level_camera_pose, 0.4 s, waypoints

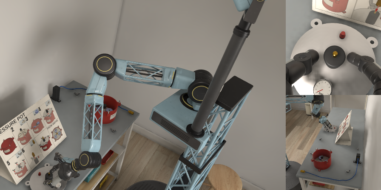R -186 1297 951, -67 74 10, 14 0 99, 50, tips 0 -38 176, 30 125 157, 0 35 178, -30 125 157. Camera 1355, 13 58 80, 97 -23 0
R454824488433574510514500599050t500500500i500500500m500500500r500500500

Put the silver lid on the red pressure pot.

R454824488434574510515500599039t500507500i500501499m500493500r500501501
